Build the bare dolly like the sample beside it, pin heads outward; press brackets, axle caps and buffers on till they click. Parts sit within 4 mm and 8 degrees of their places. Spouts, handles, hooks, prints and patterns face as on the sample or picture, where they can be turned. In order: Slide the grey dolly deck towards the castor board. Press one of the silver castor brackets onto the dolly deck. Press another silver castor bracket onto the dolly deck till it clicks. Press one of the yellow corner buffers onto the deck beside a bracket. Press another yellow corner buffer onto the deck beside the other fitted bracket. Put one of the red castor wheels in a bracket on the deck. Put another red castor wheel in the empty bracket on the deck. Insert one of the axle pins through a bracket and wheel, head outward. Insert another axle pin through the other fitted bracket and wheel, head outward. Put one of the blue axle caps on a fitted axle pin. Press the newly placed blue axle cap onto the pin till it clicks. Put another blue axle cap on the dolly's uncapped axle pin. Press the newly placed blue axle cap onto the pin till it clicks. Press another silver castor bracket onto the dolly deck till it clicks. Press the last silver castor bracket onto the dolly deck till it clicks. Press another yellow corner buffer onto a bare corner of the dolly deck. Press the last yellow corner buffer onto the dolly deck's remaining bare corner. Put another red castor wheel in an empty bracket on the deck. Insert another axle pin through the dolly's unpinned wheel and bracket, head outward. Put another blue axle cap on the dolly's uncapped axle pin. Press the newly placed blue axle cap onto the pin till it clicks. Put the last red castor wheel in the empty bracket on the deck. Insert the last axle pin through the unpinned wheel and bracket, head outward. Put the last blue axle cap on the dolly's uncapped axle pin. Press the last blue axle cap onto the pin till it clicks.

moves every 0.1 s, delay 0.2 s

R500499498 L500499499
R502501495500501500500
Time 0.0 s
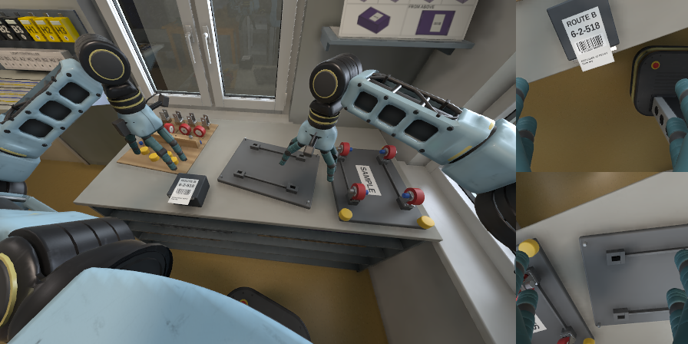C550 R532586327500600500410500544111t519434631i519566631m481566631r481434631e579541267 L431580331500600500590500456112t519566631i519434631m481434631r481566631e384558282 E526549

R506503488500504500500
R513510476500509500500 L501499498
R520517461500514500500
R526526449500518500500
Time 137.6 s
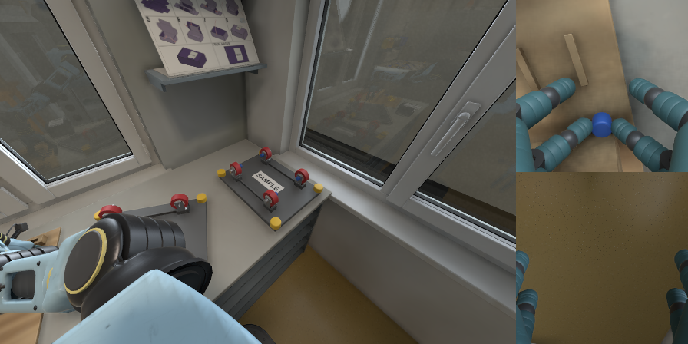C541 R580674189500600500557499582111t519434631i519566631m481566631r481434631e594561141 L325646299500600500594500533042t519529631i519471631m481485629r481515629e396583272 E544541

hold
hold
L501495500
L501490500
L501480499
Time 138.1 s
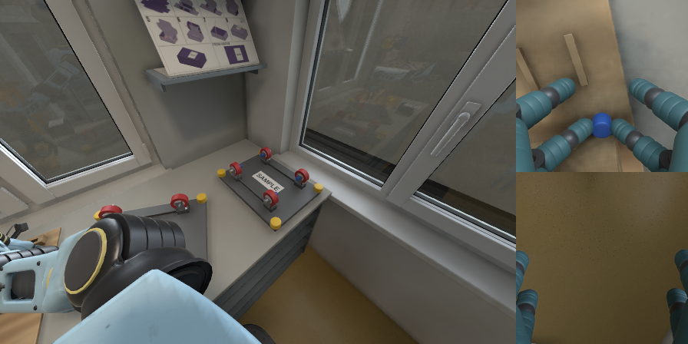C541 R580674189500600500557499582111t519434631i519566631m481566631r481434631e594561141 L325646299500600500594500533042t519529631i519471631m481485629r481515628e396583272 E544541

L501471499500500501500
L501462497500500502500
L501457495501500504500
L502457488501500509500
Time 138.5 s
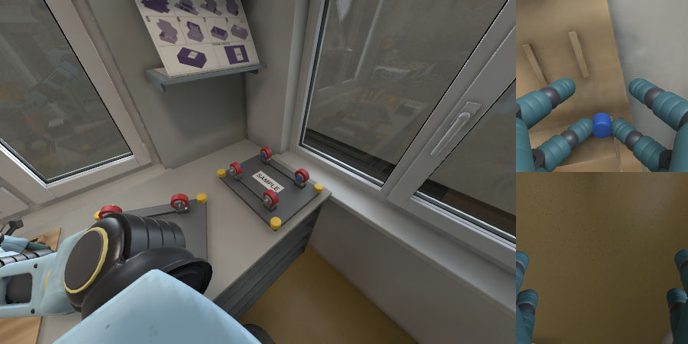C541 R580674189501600500557499582111t519434631i519566631m481566631r481434631e594561141 L325640299500600500594500533042t519529631i519471631m481485629r481515628e396582269 E544541

L503462479502500514500
L505473466502500517500
L506485455502500515500
L506501448500500507500
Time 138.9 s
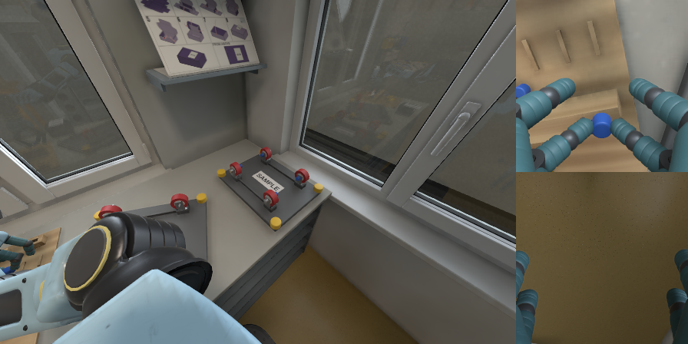C541 R580674189501600500557499582111t519434631i519566631m481566631r481434631e594561141 L326624294487599501594512533042t519529631i519471631m481485629r481515628e399585254 E544541

L504515448499500497500
L503532456499500488500
L501543465498500483500
L501547477498500485500
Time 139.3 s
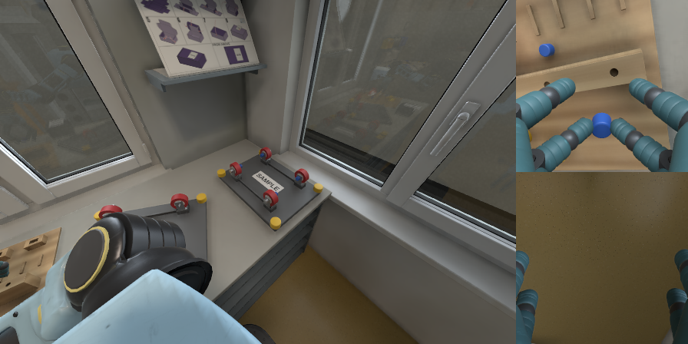C541 R580674189500600500557499582111t519434631i519566631m481566631r481434631e594561141 L327623279479598502592519533042t519529631i519471631m481485629r481515628e404588244 E544541

L501543486498500489500
L501533493499500494500
L501522497
L501513499
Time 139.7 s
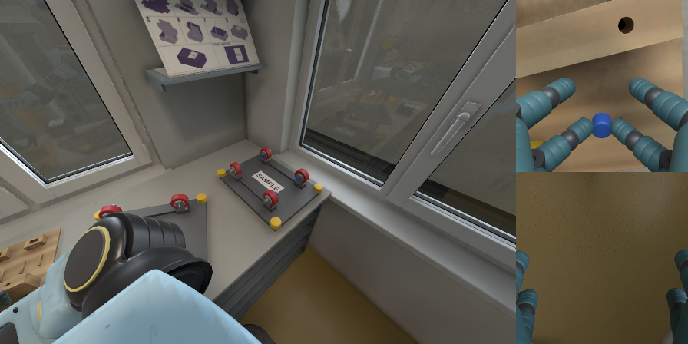C541 R580674189500600500557499582111t519434631i519566631m481566631r481434631e594561141 L328639268497600501594503533042t519529631i519471631m481485629r481515628e403587247 E544541

L501506500500500500500
L500502501
L500500501
hold
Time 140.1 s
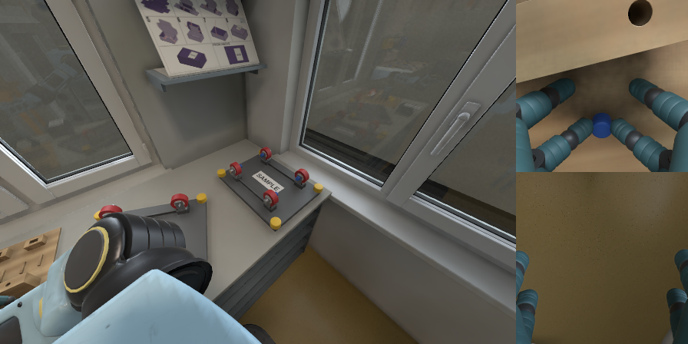C541 R580674189500600500557499582111t519434631i519566631m481566631r481434631e594561141 L328646267499600500595500533042t519529631i519471631m481485629r481515628e402588249 E544541

hold
L501500500m500507497r500493497
Lm500502499r500498499
Lt500501500i500499500m500499500r500501500
L500499501t500504500i500496500m500497500r500503500
L500495501m500496500r500504500
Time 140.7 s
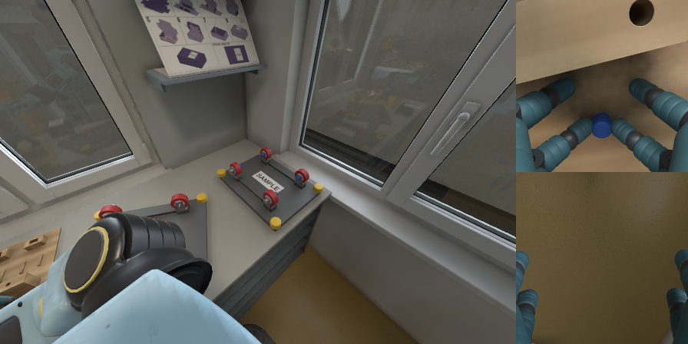C541 R580674189500600500557499582111t519434631i519566631m481566631r481434631e594561141 L328646267499600500595500533042t519529631i519471631m481485629r481515628e402588249 E544541

L500491500502500501500t500501500i500499500
L501486499507500503500m500490501r500510501
L502483497514499505500m500489502r500510502
L503483495523499508500r500509502
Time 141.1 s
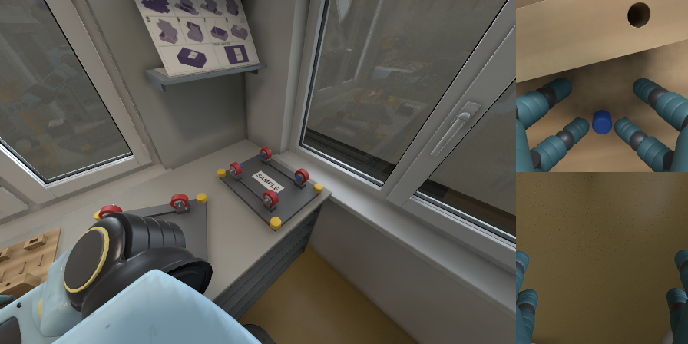C541 R580674189500600500557499582111t519434631i519566631m481566631r481434631e594561141 L328644267499600502595501533047t519532631i519468631m481481629r481519629e402587248 E544541

L503486494530499511500m500494501r500506501
L503490493535499513500r500504501
L503493492537499514500
L503496493539499514500
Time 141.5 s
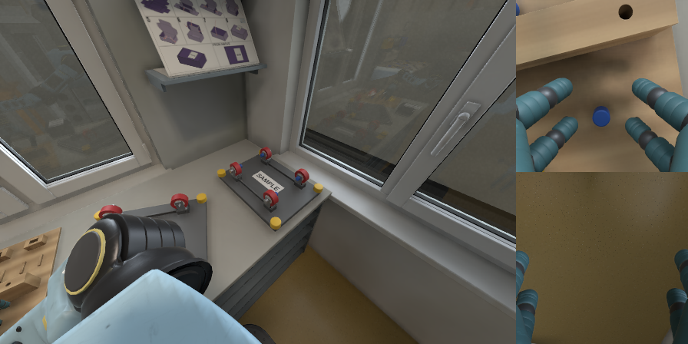C541 R580674189500600500557499582111t519434631i519566631m481566631r481434631e594561141 L328638267488595530594501534046t519531631i519469631m481471631r481529630e408592241 E544541

L503498493539499514500e523516491
L502499494537499513500e516508491
L501500495533499512500e510504494
L501500496525499509500e504502498
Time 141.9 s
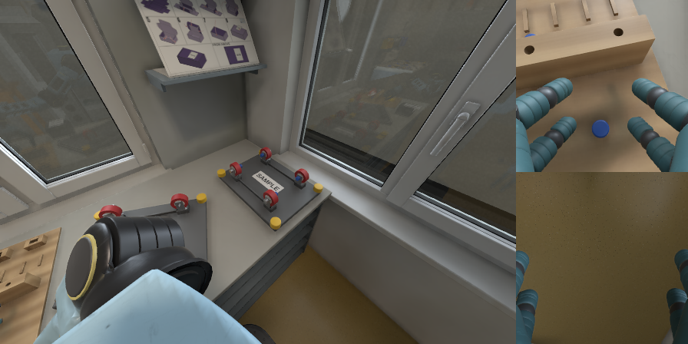C541 R580674189500600500557499582111t519434631i519566631m481566631r481434631e594561141 L329636265473564572594500535046t519531631i519469631m481470631r481531631e419600235 E544541

L501501497517499507500e501501501
L501501499509499504500
hold
L501501501501500500500
